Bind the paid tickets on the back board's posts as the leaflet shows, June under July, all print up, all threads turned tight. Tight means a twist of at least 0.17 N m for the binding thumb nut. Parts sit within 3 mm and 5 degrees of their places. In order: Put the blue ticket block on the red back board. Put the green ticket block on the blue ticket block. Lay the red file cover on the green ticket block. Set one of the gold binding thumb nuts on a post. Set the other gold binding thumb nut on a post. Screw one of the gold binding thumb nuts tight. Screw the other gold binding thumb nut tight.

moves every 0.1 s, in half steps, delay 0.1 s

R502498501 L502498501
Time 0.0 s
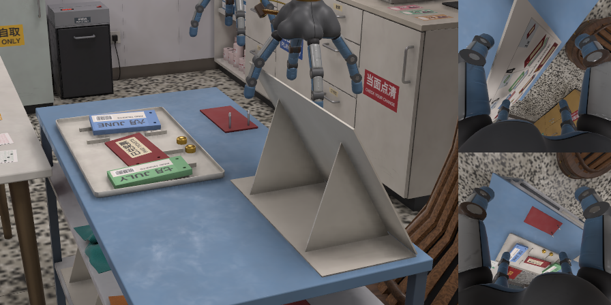C523 R507616742500600500514500401195t500390679i609500679m500609679r391500679e573552823 L541614609500600500486500599195t500610679i610500679m500390679r390500679e586549702

R502484501 L502486501
R502462501 L502468501
R503452499 L502446501
R504456500 L504428500
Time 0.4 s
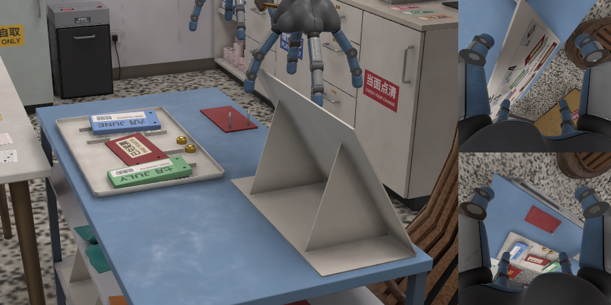C523 R507609742500600500514500401195t500390679i609500679m500609679r391500679e571551823 L540607609500600500486500599195t500610679i610500679m500390679r390500679e585548703

R504470500 L504432500
L503452499e473470501
L503474499e476470504
L502490501
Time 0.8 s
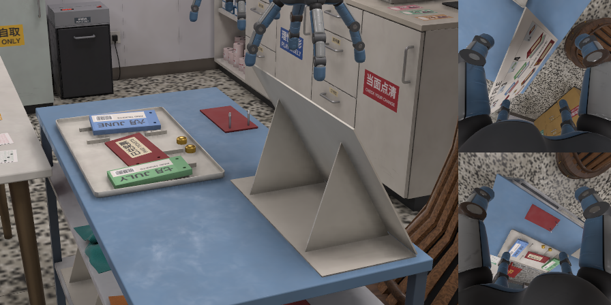C523 R507606742500600500514500401195t500390679i609500679m500609679r391500679e571550824 L541596609500600500486500599195t500610679i610500679m500390679r390500679e580542704

R502498501 L502498501
hold
hold
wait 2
R504498500 L504498502
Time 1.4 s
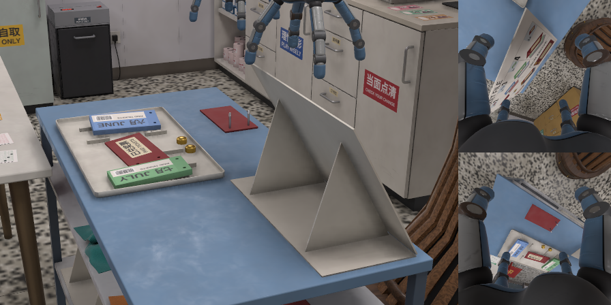C523 R507605742500600500514500401195t500390679i609500679m500609679r391500679e570550824 L541596609500600500486500599195t500610679i610500679m500390679r390500679e580542704

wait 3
Ri503500499r497500499 L503498499
R502498501i513500494r487500494
Ri523500489r477500489
Ri530500482r470500482
Ri521500487r479500487
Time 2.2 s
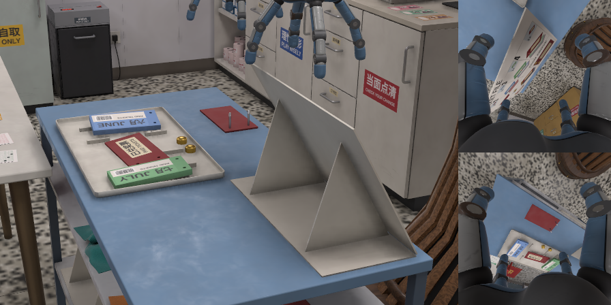C523 R507605742500600500514500401195t500390679i628500671m500609679r372500671e571550824 L541596609500600500486500599195t500610679i610500679m500390679r390500679e580542704

Ri513500490r487500490
hold
Ri503500497r497500497
hold
Ri503500497r497500497 B502501502
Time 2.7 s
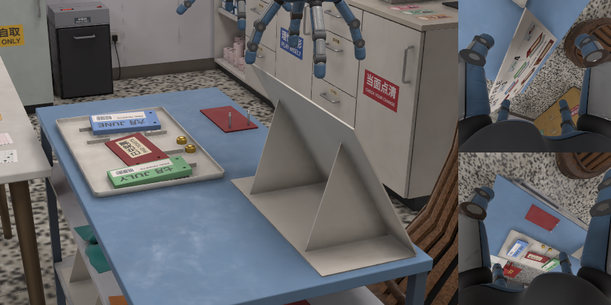C523 R507605742500600500514500401195t500390679i644500660m500609679r356500660e571550824 L541596609500600500486500599195t500610679i610500679m500390679r390500679e580542704

B506505506
B512510511
Rr496500496 B519515517
B525520523
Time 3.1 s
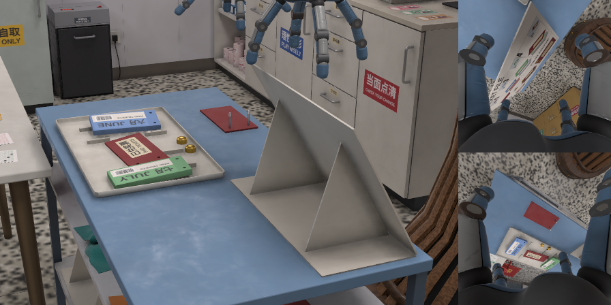C523 R504605735500600499517499401195t500390679i643500660m500609679r357500660e563550815 L541595603500600500484500599195t500610679i610500679m500390679r390500679e577542696

B529524528
B533528531
B536530534
B538532537
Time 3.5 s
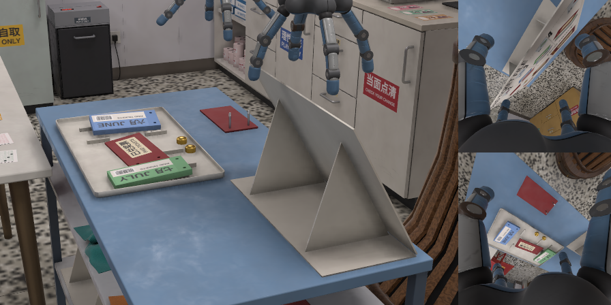C523 R493606706500600500525500403195t500390679i643500660m500609679r357500660e545550790 L542596577500600500475500597195t500610679i610500679m500390679r390500679e570542673

B539533539
B539534539
B539533538
B538532536
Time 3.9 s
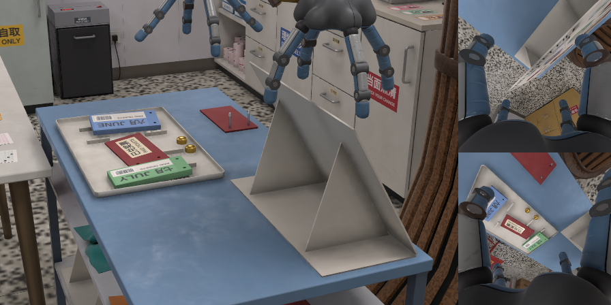C523 R485606668500600500536500407195t500390679i643500660m500609679r357500660e526550758 L548596546500600500464500593195t500610679i610500679m500390679r390500679e564542644

B536530534
B532527531
B528523528
B523519523
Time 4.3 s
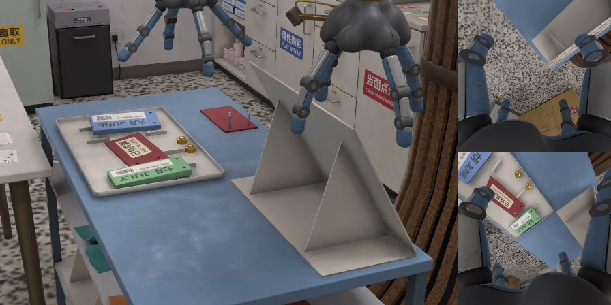C523 R480606633500600500546500411195t500390679i643500660m500609679r357500660e513550729 L556596518500600500454500589195t500610679i610500679m500390679r390500679e562542619

B518515517
B512510511
B506504506
hold
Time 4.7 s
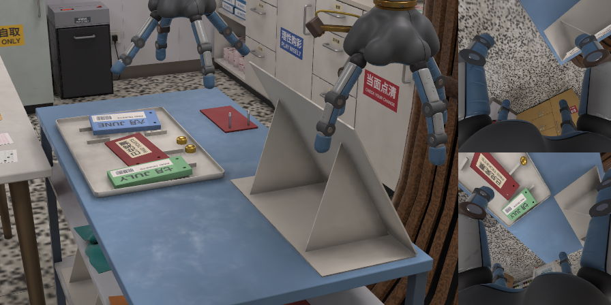C523 R480605617500600501550500413195t500390679i643500660m500609679r357500660e508550717 L560596506500600500450500587195t500610679i610500679m500390679r390500679e562542609

hold
hold
hold
hold
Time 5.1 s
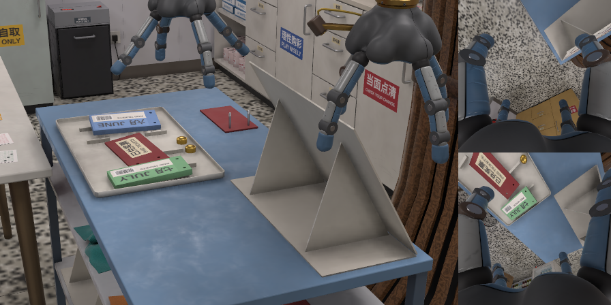C523 R480605618500600500550500413195t500390679i643500660m500609679r357500660e508550717 L561596507500600500450500587195t500610679i610500679m500390679r390500679e562542610

hold
hold
hold
hold
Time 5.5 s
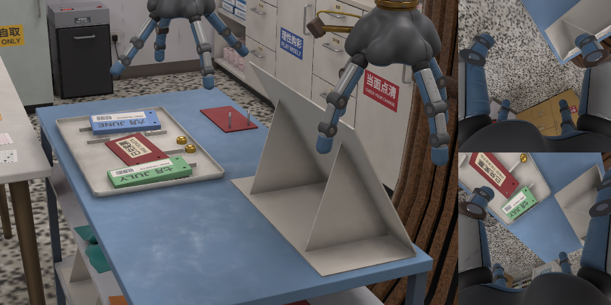C523 R480605617500600500550500413195t500390679i643500660m500609679r357500660e508550717 L560596506500600500450500587195t500610679i610500679m500390679r390500679e562542609

R491510522500490500500t500504500i503500497m500496500r497500498
R478524543501480501500t500504501i502500498m500495502r498500498
R463540569501470501500t500513503i499500500m500480505r501500501
R454552588503460500500t500501500i503500497m500498500r499500499
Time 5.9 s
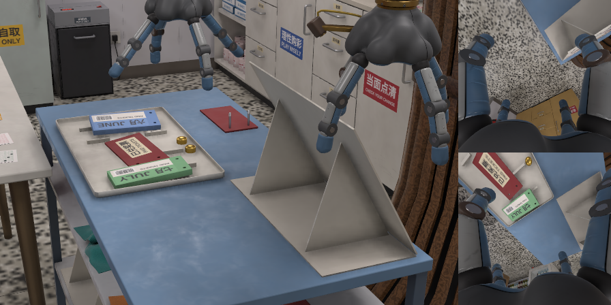C523 R476609624500600501559501419191t500394680i642500661m500605680r355500658e509551724 L560596506500600500450500587195t500610679i610500679m500390679r390500679e562542609

R449558597503456500500t500508502i502500498m500487503r503500502
R449558597503454500500t500496498i506500494m500508497r499500499e496488565
R450556595503456500500t500503500i504500496m500497500r498500498e493484559
R450556595503456500500t500495498i508500493m500509497r495500496
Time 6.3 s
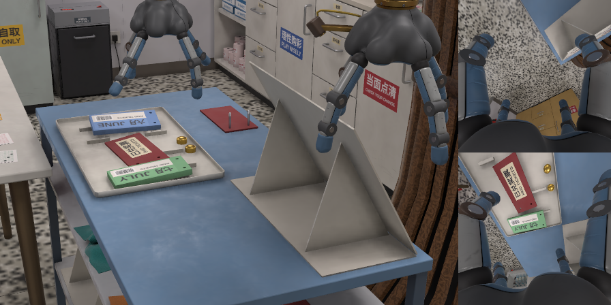C523 R465622645499600502583502444179t500399680i640500663m500598682r359500662e509549740 L560596507500600500450500587195t500610679i610500679m500390679r390500679e562542609

R450556595503456500500t500496499r495500496
R450556595504456499500i505500496m500506498
R450556595504456499500i501500499
R450556595503456500500
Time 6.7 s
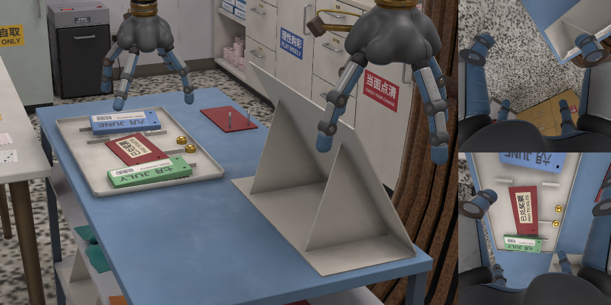C523 R453636666499600505597502476189t500395679i646500658m500604679r355500659e509546751 L560596507500600500450500587195t500610679i610500679m500390679r390500679e562542609

R450554595503456500500
R449552594503456500500
R451548591503456500500e487480512
R456544584503460500500e487482507
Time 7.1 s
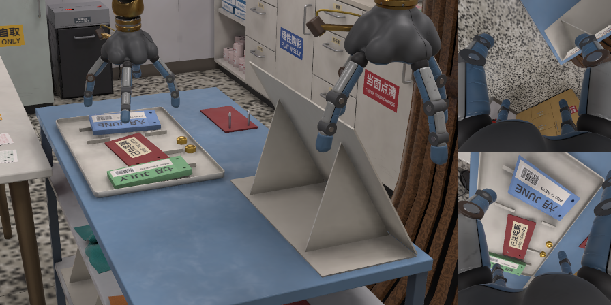C523 R441649687499600506599501510190t500395679i646500658m500604679r355500659e508542757 L560596507500600500450500587195t500610679i610500679m500390679r390500679e562542609

R468530562503472500500
R484518538501482501500
R493504515
R501498504501498501500
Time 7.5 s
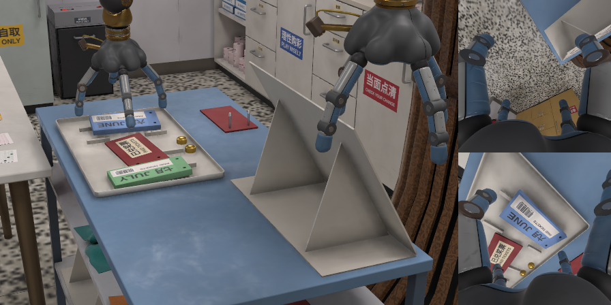C523 R435655700498600507595500530190t500395679i646500658m500604679r356500659e508541758 L560596507500600500450500587195t500610679i610500679m500390679r390500679e562542609

hold
hold
hold
hold
R503498497
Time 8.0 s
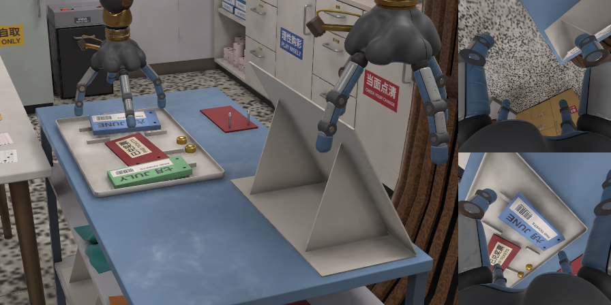C523 R435655700498600508595500530190t500395679i646500658m500604679r356500659e508541758 L560596507500600500450500587195t500610679i610500679m500390679r390500679e562542609

hold
R503496497
hold
hold
hold
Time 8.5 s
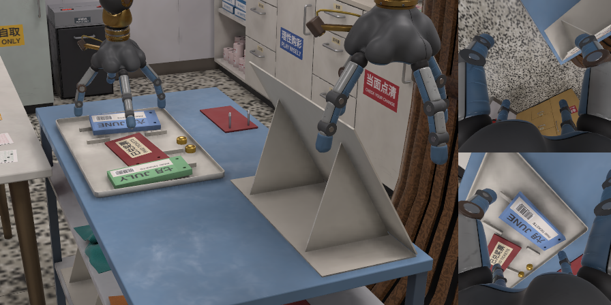C523 R435655699498600508595500530190t500395679i646500658m500604679r356500659e507541758 L560596507500600500450500587195t500610679i610500679m500390679r390500679e562542609

R504498499500518503500t500507500m500495500
R506496500501538504500t500512500m500490500
R507496499501560507500t500511500m500489500
R509496497501578510500t500507500m500490500
